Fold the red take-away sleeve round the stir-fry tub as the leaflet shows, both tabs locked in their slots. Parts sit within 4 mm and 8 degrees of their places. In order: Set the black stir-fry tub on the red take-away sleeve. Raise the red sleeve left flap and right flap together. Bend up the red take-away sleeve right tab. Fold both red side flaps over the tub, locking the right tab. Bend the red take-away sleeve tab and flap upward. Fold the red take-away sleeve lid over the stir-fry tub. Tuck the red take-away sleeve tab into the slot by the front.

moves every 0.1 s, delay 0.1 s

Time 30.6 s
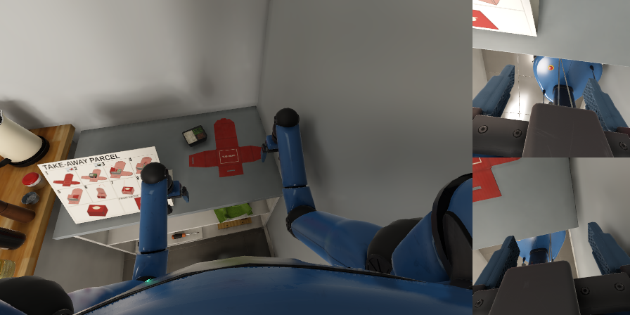C558 R539678362500600500599500514094e547643287 L436694321500600500599500514094e443650243

hold
R493500497500498500500
R481502493500495500500
R467505486500489500500
R456508480500483500500
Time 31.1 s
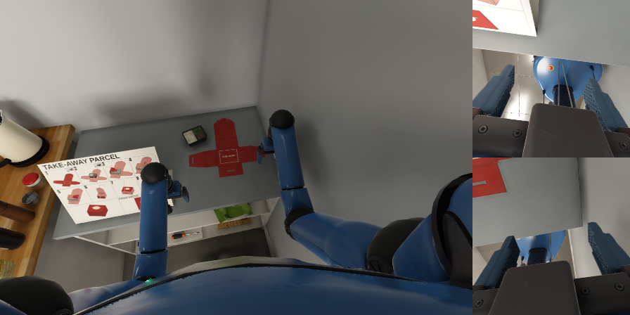C558 R533679360500600500598500519094e545643285 L436694321500600500599500514094e443650243

R454511477500479500500
R458514475500476500500
R462517474500472501500
R465521473500469501497
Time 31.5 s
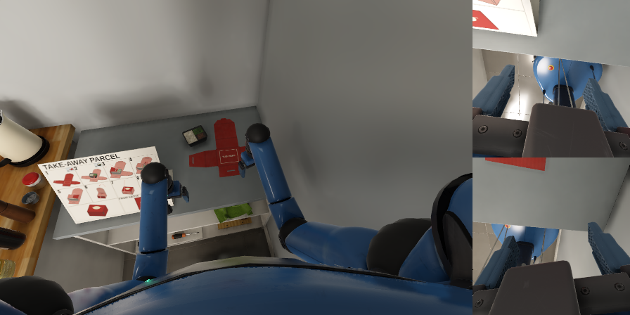C558 R514685350501600500586499552094e541646278 L437694321500600500599500514094e443650243

R469525471500466500500
R471528470500464500495
R475531470499461501500
R480534469499458501500
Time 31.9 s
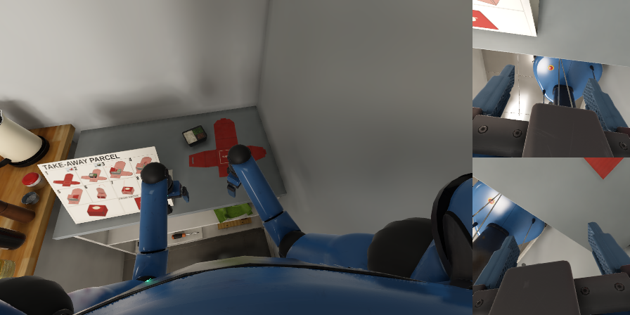C558 R500696337501600500546499589090e540648270 L436694321500600500599500514094e443650243

R487526477500468501500
R495511490
R499501498500498500500
R501500500500500500500
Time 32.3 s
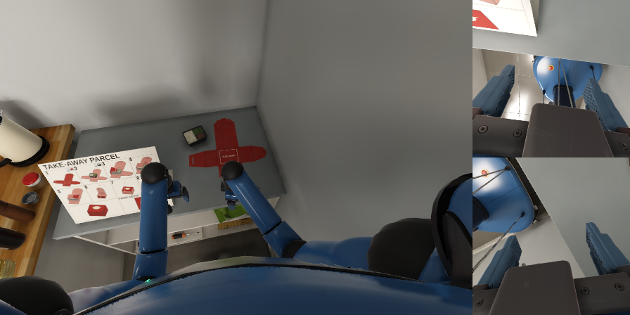C558 R495705329500600500512500599089e542649264 L436694321500600500599500514094e443650243

hold
hold
hold
B500500499
B501503492
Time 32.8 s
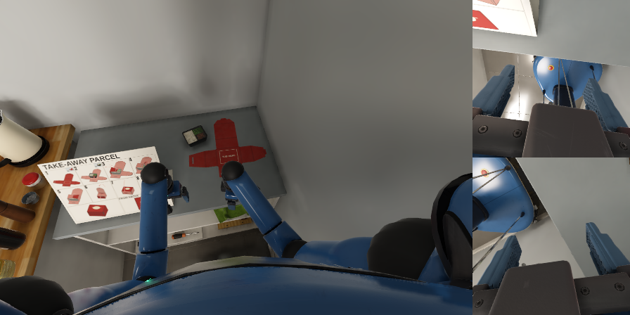C558 R496705329500600500511500599089e542649264 L436694321500600500599500514094e443650243

B503507480
B505511466
B507515455
B509519445
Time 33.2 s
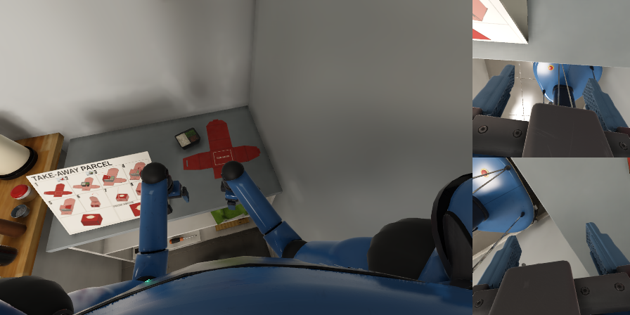C558 R495705329500600500512500599089e541649265 L436694321500600500599500514094e443650242

B510521436
B511522431
B512523429
B512524428
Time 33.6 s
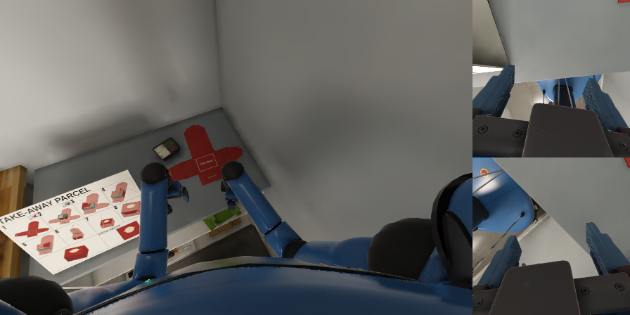C558 R496705329500600500512500599089e542649265 L437694321500600500599500514094e444650241

B511523430
B510521435
B509518443
B508516453
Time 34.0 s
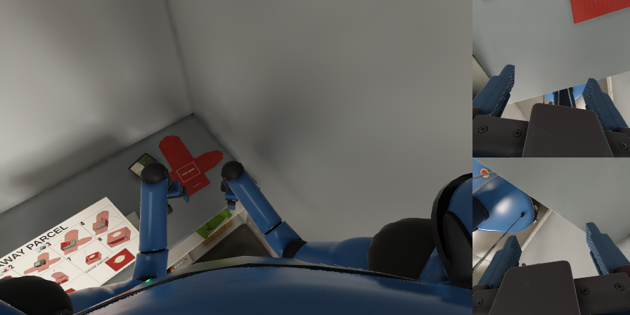C558 R496705329500600500512500599089e542649265 L437694321500600500599500514094e444650241

B506512464
B503507476
B501503490
R501499499
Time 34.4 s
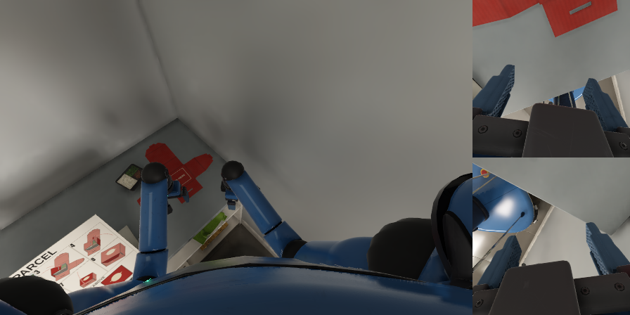C558 R496705329500600500512500599089e542649264 L437694321500600500599500514094e443650242

hold
hold
hold
hold
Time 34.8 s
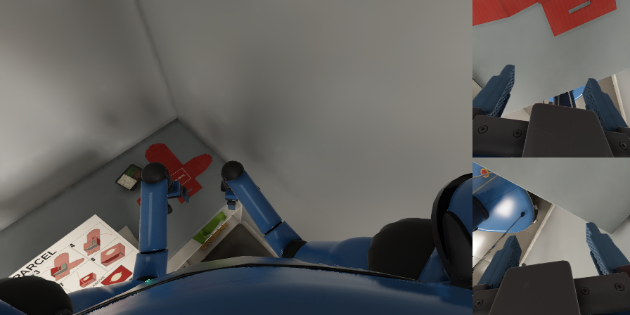C558 R495705329500600500512500599089e541649264 L436694321500600500599500514094e443650243

L498487501500501500500
L496473501501503500500
L489465502506507501500
L480465504509511502500
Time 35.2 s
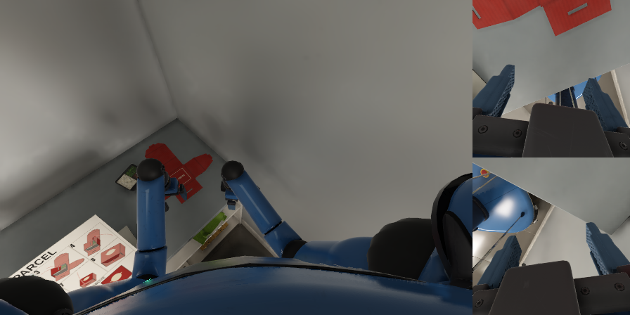C558 R495705329500600500512500599089e542649264 L435686322500600502600500510094e443650244

L466476506506520503500
L451489507502529505500
L441495509499535506500
L438497509497537506500
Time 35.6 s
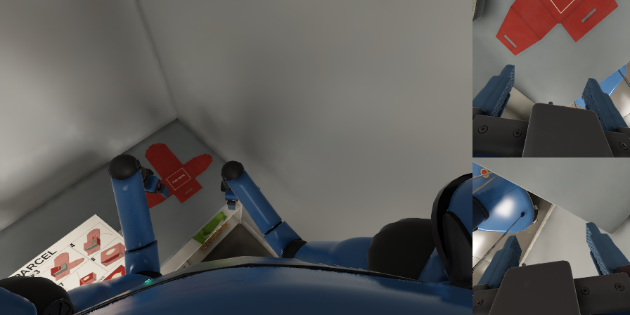C558 R495705330500600500512500599089e541649264 L420677324498599511598504481094e441650247

L448500507496530504500
L463504504496522501500
L475516501494516499500
L482530500493512498500
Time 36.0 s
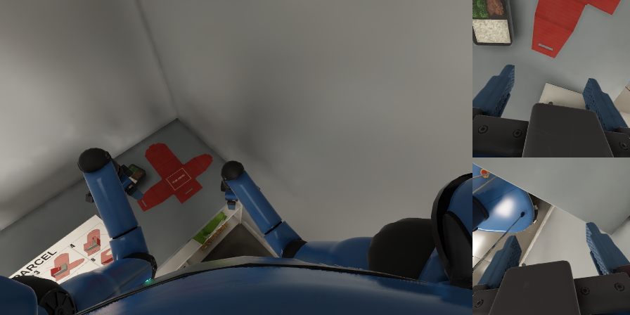C558 R496705329500600500512500599089e542649264 L397678327498600506577505437094e434647256

L486545501495509499500
L488558501499507500500
L491569501500505500500
L495570501500503501500
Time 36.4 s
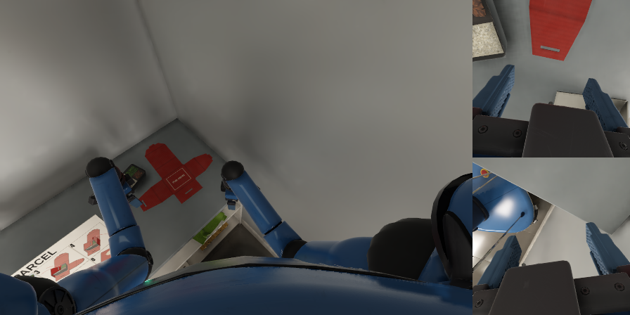C558 R495705329500600500512500599089e542649264 L391696327501600500569499427094e431647259

L498544500501501501500
L500514499
hold
hold
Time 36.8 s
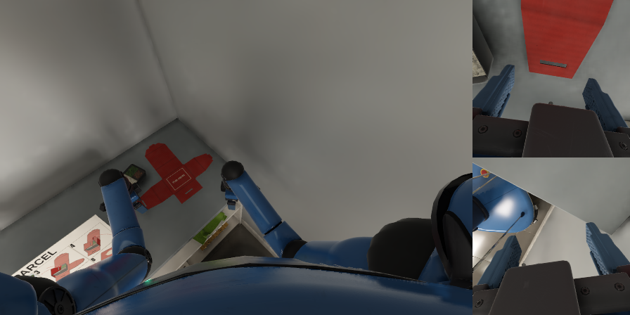C558 R496705329500600500512500599089e542649264 L390716327500600500567500425094e430646259

hold
hold
L500508500500501500497
L500515500500501500495
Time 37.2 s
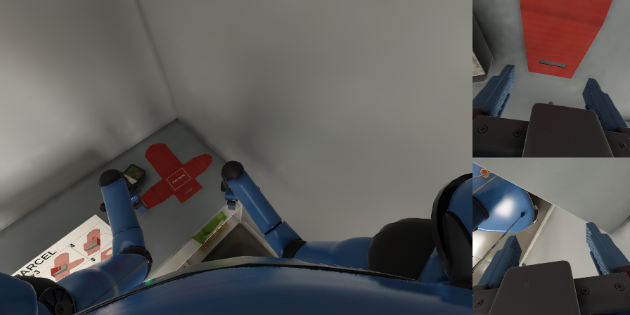C558 R495705329500600500512500599089e542649264 L390716328500600500567500425094e430646259

L500514500
L500511499500500500496
L500508499
L500505500
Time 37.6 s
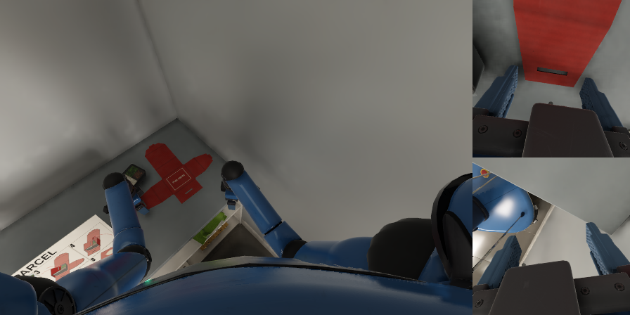C558 R495705329500600500512500599089e542649264 L390723327500600500566500425085e430646260

L500503500
L500502500
L500502500500500500486
hold
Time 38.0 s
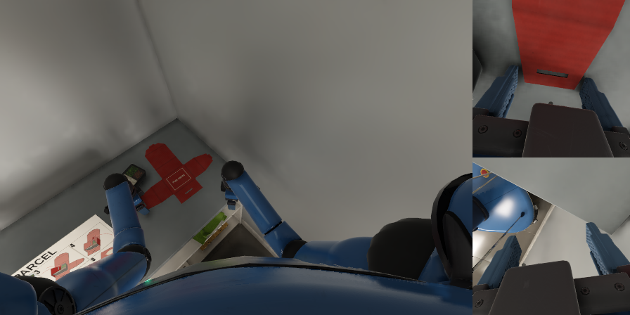C558 R495705329500600500512500599089e541649264 L390724328500600500566500425079e429646261

hold
hold
L500502500500499500493
L500502500500499500504
L500502500500500500500
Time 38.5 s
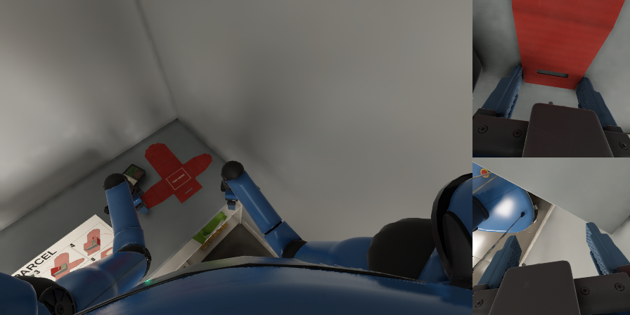C558 R495705329500600500512500599089e541649264 L390724328500600500566500425076e429646261

hold
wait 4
L501502500500501500500
L501502501500503500500
L503502503500506500500
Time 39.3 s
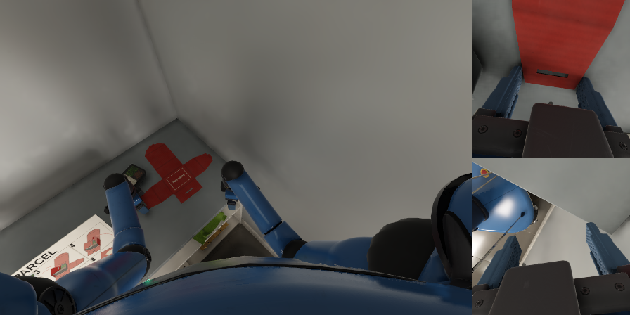C558 R495705329500600500512500599089e541649264 L390724328500600500566500424076e429646261

L504502505500509500500
L505502507500512500500
L506502509499514500500
L507502510500516500500
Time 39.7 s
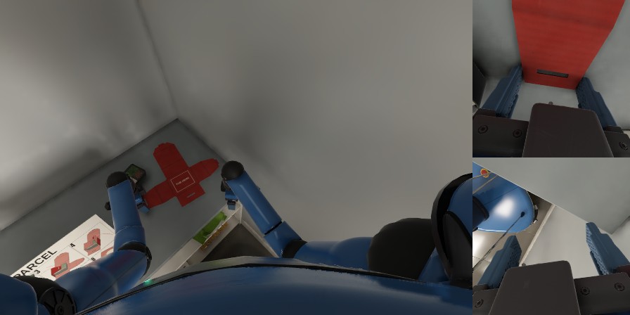C558 R495705330500600500512500599089e541649264 L391724330500600500553500415076e429646262

L507502509500517500500
L507502509500518500500
L508502510500518499500
L508502511500518499500
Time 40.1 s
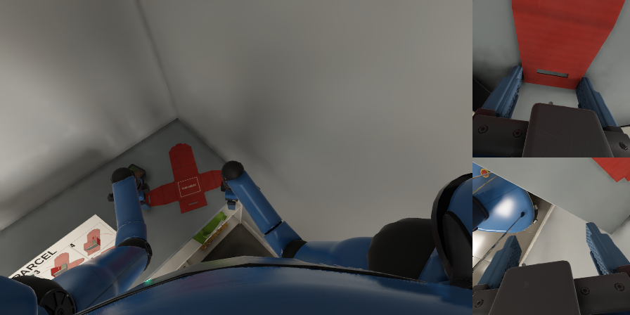C558 R495705329500600500512500599089e541649264 L394724334500600500529500404076e429645265

L507502511500518500500
L507502509500516500500
L506502509500514500500
L505502507500512500500
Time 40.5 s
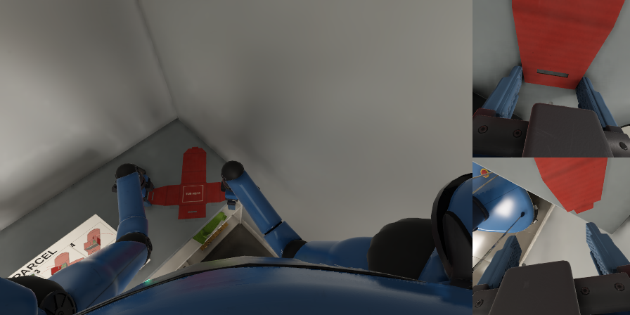C558 R495705330500600500512500599089e541649265 L397724339500600500503500400075e429644269

L504502506500510500500
L503502504500507500500
L501502503500504500500
L501502502500502500500
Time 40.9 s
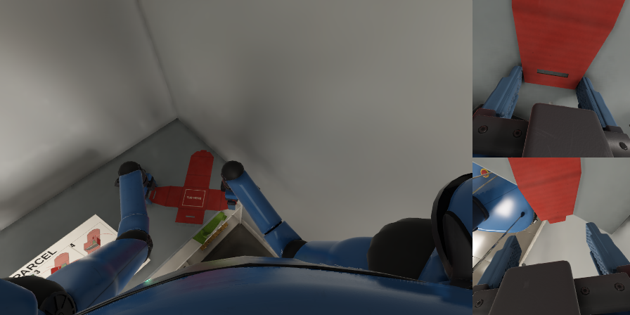C558 R495705330500600500512500599089e541649264 L399724341500600500490500401075e429643270

L500502501
hold
hold
L500500500
hold
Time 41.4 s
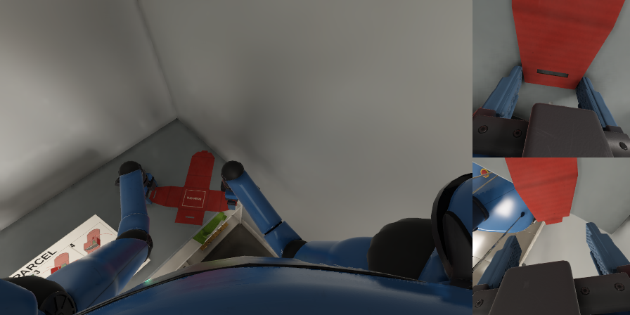C558 R495705329500600500512500599089e541649264 L399724341500600500488500401075e429643270

hold
hold
L500500500
hold
hold
hold
L500500500500500500519
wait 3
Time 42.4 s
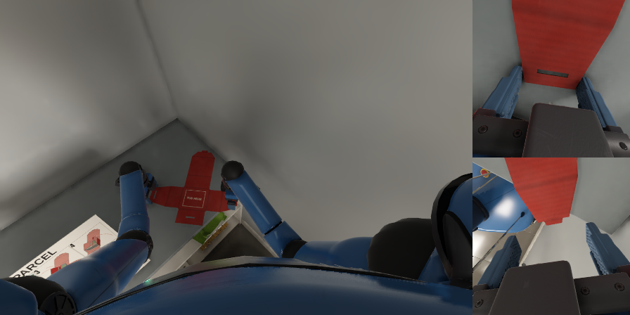C558 R495705329500600500512500599089e542649264 L400724340500600500488500401075e430643269

hold
hold
hold
L499498500
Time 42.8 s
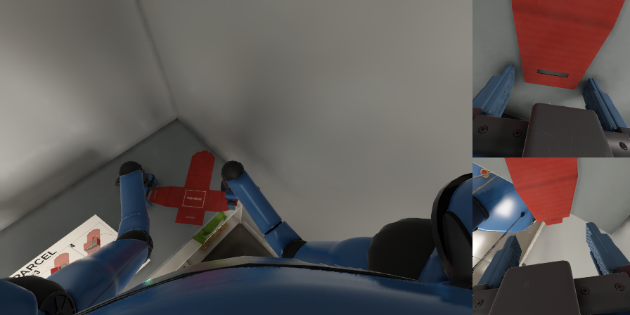C558 R495705329500600500512500599089e542649264 L400724340500600500489500401094e430643269

L499495501
L499486501500498500500
L498477501500495500500
L496470502500490500500
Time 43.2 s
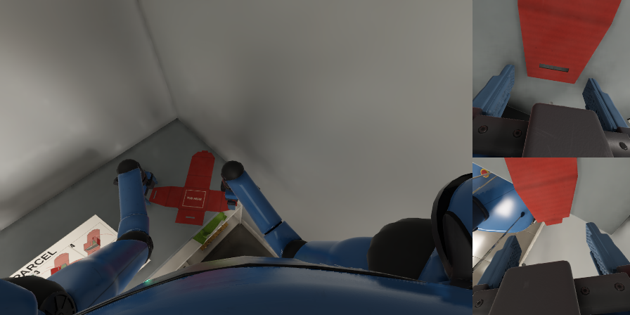C558 R496705329500600500512500599089e542649264 L399719341500600500491500400094e430643269

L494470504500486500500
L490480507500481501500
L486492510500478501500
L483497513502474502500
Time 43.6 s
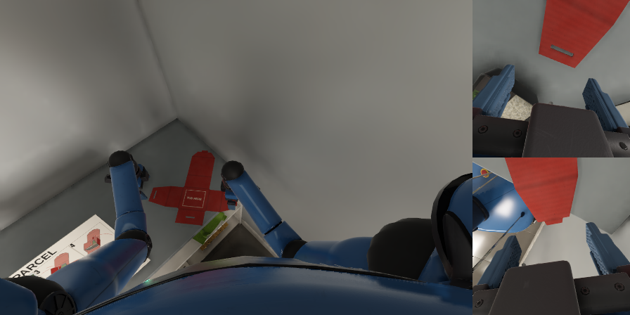C558 R495705329500600500512500599089e541649264 L395709343499600500516501401094e429643270

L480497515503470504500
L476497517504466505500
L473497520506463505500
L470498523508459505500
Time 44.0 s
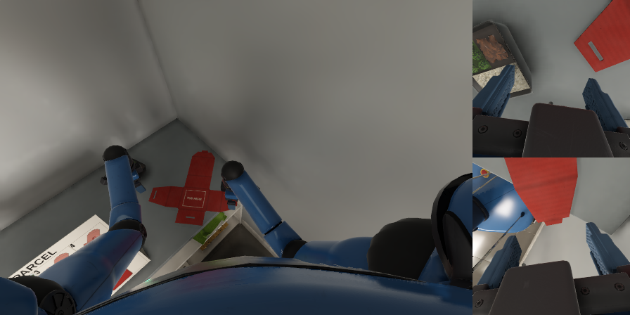C558 R496705329500600500512500599089e542649264 L386708350492600504560508420094e425640276

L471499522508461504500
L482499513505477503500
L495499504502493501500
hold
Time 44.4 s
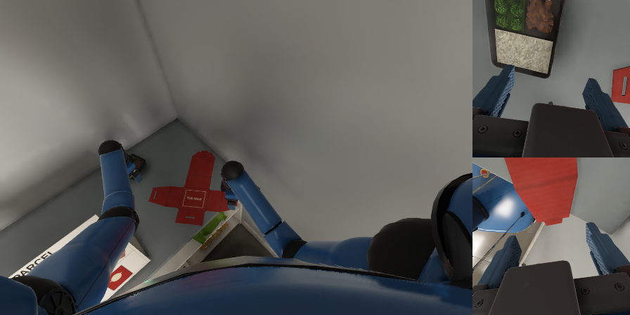C558 R496705329500600500512500599089e542649264 L376707358485599507587517455094e420634283

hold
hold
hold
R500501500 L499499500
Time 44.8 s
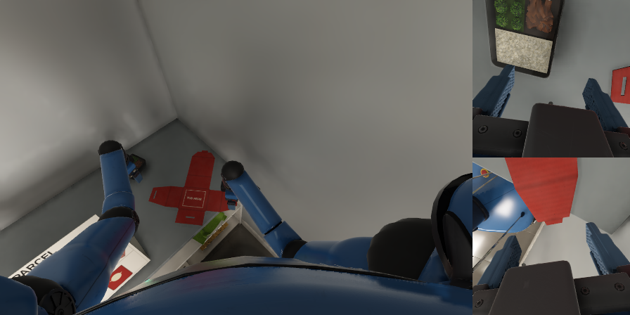C558 R495705329500600500512500599089e541649264 L376707358485599508588517455094e420634283

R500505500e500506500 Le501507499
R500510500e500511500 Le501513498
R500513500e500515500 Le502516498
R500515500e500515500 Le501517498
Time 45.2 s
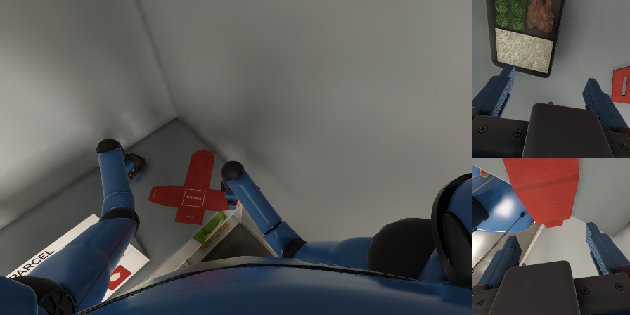C558 R496705329500600500512500599089e542648264 L376704358485599508588517455094e421634282

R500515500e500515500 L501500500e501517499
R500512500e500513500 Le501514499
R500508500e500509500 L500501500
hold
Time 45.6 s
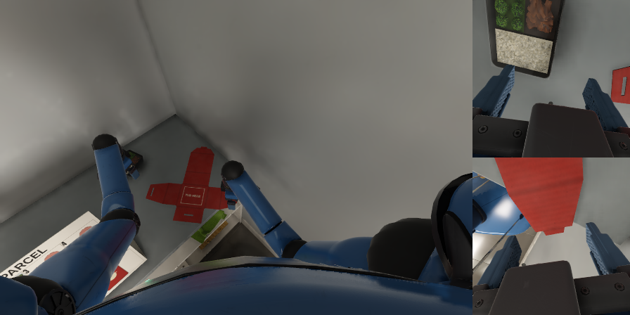C558 R495705329500600500512500599089e542648264 L376698358485599508588517455094e421635282

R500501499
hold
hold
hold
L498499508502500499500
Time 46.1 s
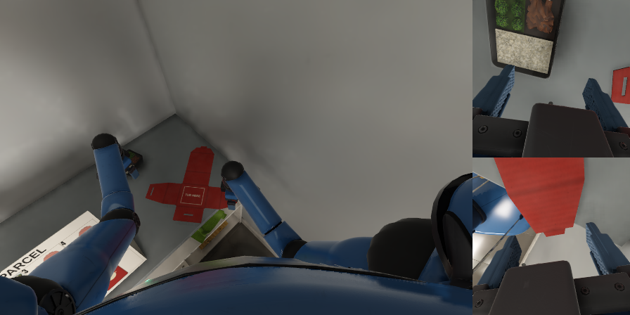C558 R495705329500600500512500599089e542649264 L376697358485599508588517455094e421635282

L495499518506501498500
L492498532510502496500
L491498539512502494500
L493498527508501496500
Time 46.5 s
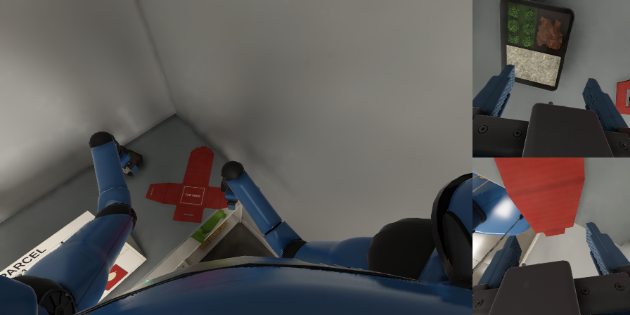C558 R495705329500600500512500599089e542649264 L374697366489598516588518455094e418632286

L498499509
hold
hold
hold
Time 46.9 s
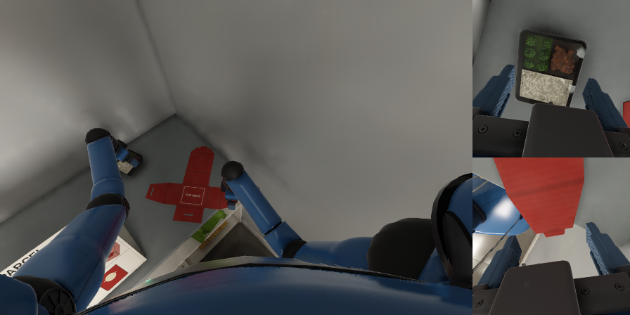C558 R496705329500600500512500599089e542649264 L373697372492597523588517456094e415628289

hold
L499502501
L499504501
L499504501
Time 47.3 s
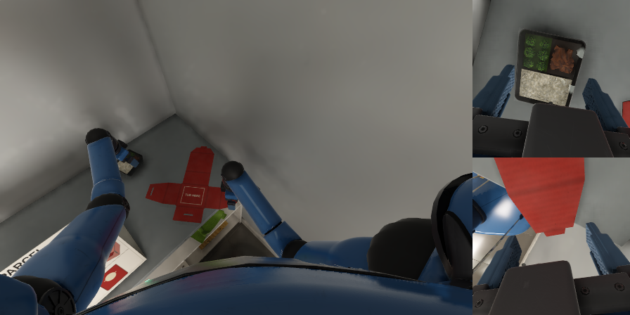C558 R495705329500600500512500599089e542649264 L372697373492597523588518456094e415628290

L499505500
L498505500
L498505500
L498504501
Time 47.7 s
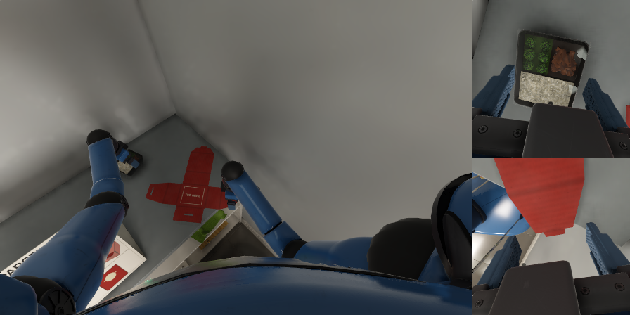C558 R495705329500600500512500599089e542649264 L372699373492597523588518456094e414627291

L497503502
L496502502
L496503501
L497503501
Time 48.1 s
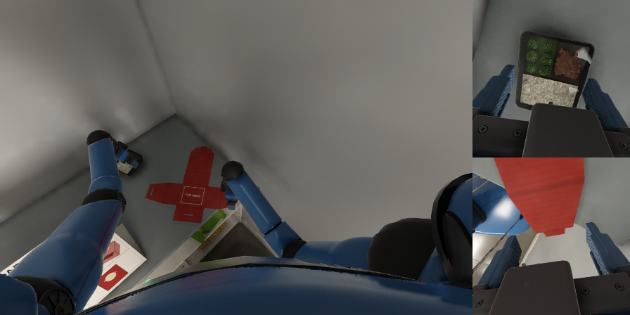C558 R495705329500600500512500599089e542649264 L370701374492597523588518456094e413625292

L498503501
L499504501
L500504500
L500503500
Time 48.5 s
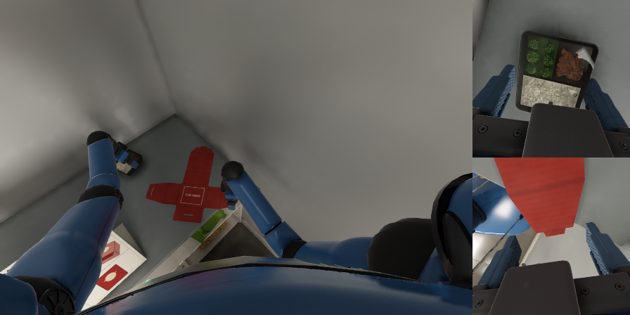C558 R495705329500600500512500599089e542649264 L369703374492597523588518456094e411623294

L500502500
hold
L500500500
L500500500500501500490
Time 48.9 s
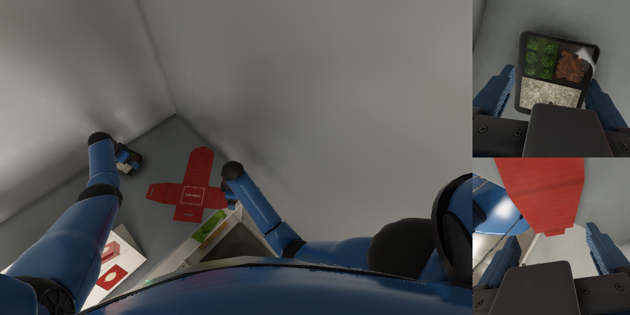C558 R495705329500600500512500599089e542649264 L370704374492597523588518456094e411622294

hold
hold
hold
hold
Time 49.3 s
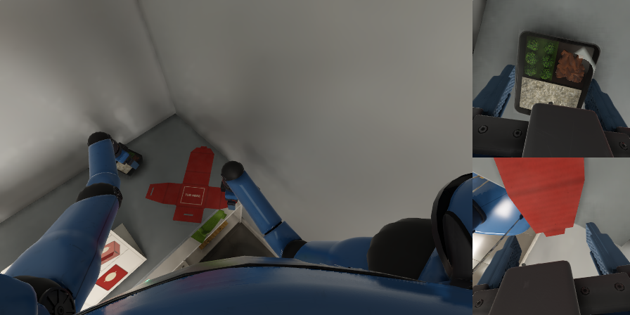C558 R495705329500600500512500599089e542649264 L369704374492597523587517455093e411622295

hold
R500498500 L500498500
R500492500e500493500 L500492500e501495498
R500484500e500485500 L500484500e501486499
R501480500e500480500 L500478500e500481499
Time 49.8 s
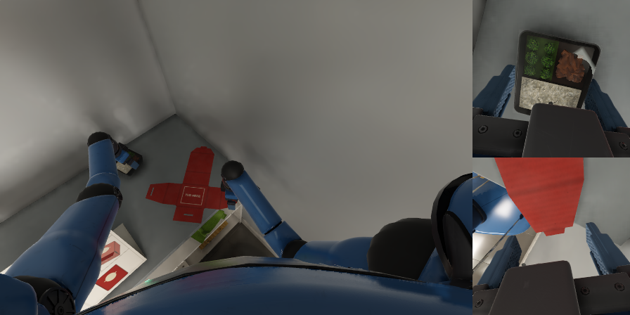C558 R495705329500600500512500599089e542648264 L370704374493597523587517455093e411621294

R501482499e500480500 L501479499e500481499
R500487499e500485500 L501485499e500486499
hold
hold
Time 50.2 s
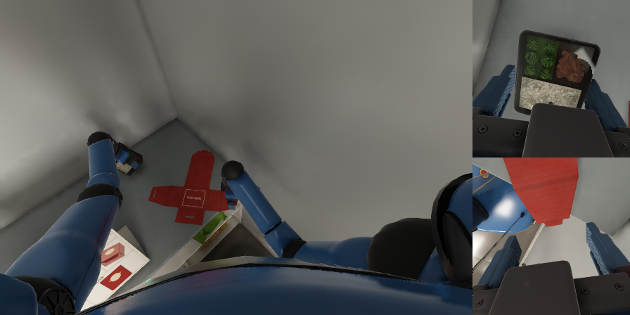C558 R495705329500600500512500599089e542649264 L370704374492597523587518455093e411622295

hold
hold
hold
L512497493500505500500
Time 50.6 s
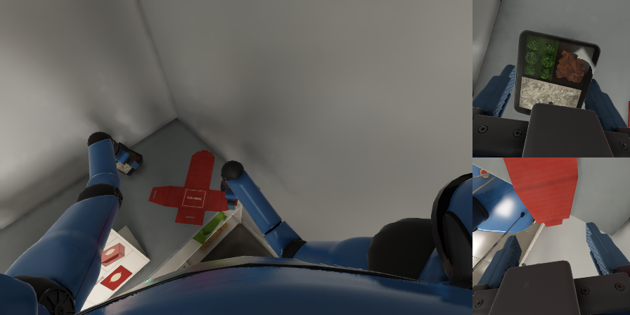C558 R495705329500600500512500599089e542649264 L370704374492597523587517455093e411622294

R501500499 L526498487499511500500
L543500479498517500500
L555498474498522500500
R501501500 L561499471498525500500
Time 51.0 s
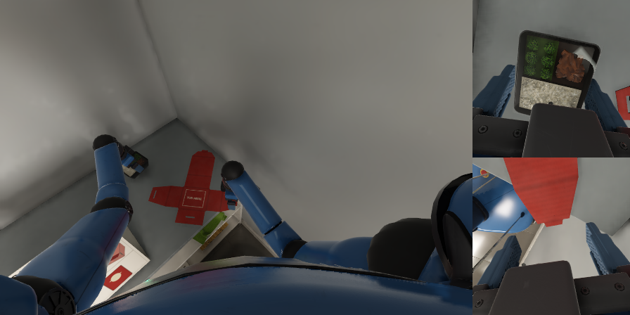C558 R496705329500600500512500599089e542649264 L380704369496597522579517441093e419632286

L562499471499526500500
R500501500 L560500472499526499500
R500502500 L557500473499524499500
R500503500 L552500475500522499500
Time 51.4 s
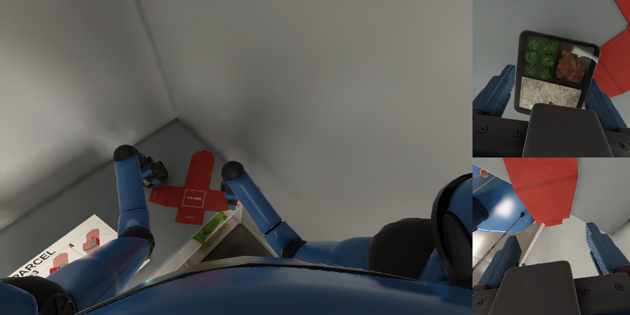C558 R495706329500600500512500599089e541649264 L404703358503598521555516418093e432643269

R500503500 L548500477500521499500
R500502500 L544499479500519498500
R501503500 L541499481501517498500
R501504500 L536499483501515499500
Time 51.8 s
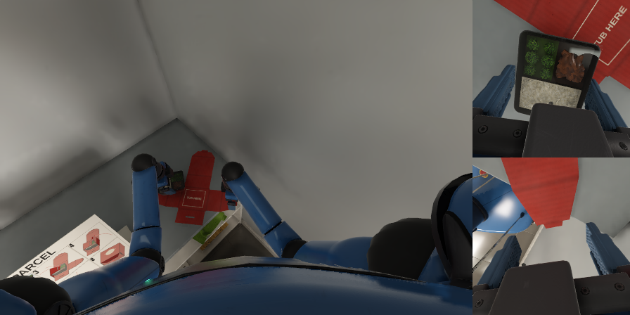C558 R496707329500600500512500599089e542649264 L426703347510598518525515404093e439648257

R500504499 L532499485501513499500
R500504500 L527499487501512499500
R500505500500499500500 L523500489501510499500
R500505501 L518499492501508499500
